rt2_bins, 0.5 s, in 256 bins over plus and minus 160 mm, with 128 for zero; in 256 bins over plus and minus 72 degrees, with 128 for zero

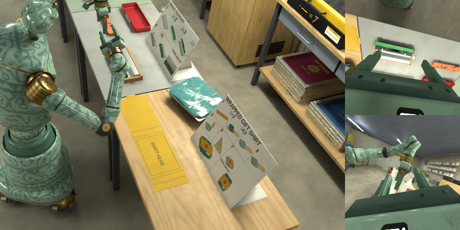R 465 14 357, -3 95 31, 81 -16 56, 58. L 480 186 276, 0 0 -100, 0 100 0, 110. Base. Camera 92 -1500 1409, 32 62 -72, 92 -37 10

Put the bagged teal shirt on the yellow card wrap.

0 193 105 151 172 175 124 120 128 128 128 128 128 128 0 128 128 128
